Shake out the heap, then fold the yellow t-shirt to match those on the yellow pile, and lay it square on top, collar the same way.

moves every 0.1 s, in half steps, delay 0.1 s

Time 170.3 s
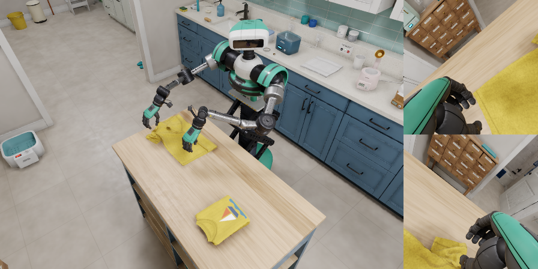C544 R411772557497600498419497441029t515525624i521569625m504569625r488569622l473572609e458746652 L471772513511599508580486558030t515476624i521431625m504430625r487430622l472428609e569739516

R492508491500490500500t500504500i500498500m500499500r500499500 L474510485497500505500t500496500i500502500m500501500
R490514490502488498500t501512497i500494499m500496499 L467516480495500507500t501491498i500505499m500503500
R487520486502484498500t499495501i500501500m500500501 L463522477495500507500t499505501i500498501m500500501
R487524486502484498500m500501500 L463526479495500507500
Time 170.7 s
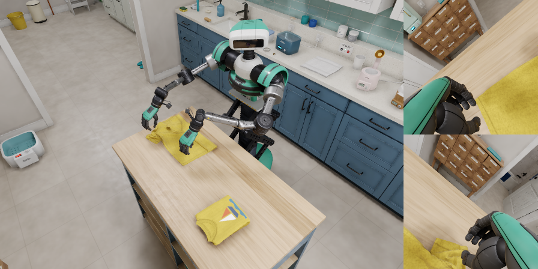C544 R409774556499600499424498435015t516535623i521564624m504566625r488568622l472570609e458746650 L465774509508599506581490558019t516468623i521435625m504433625r487431622l472429609e566739517

R487526488500484500500i500503501 L470530482493498507500
R492528489500482500500 L474530485493500507500i500499500
R493532493500482500500 L481532488494500509500
R494534493502484498500 L484534491496500509500
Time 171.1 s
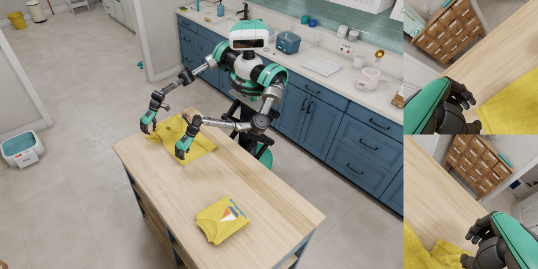C544 R407780553499600500433499426025t514527624i521567625m504568625r488568622l472570609e459746648 L459780505504600502581496558028t515475624i521432626m504432625r487431622l472429609e562741519

R497536495502488498500 L491538494
R497538496500492500500 L493540495
R498544498 L495540497498498500500
R500544500 L496540501
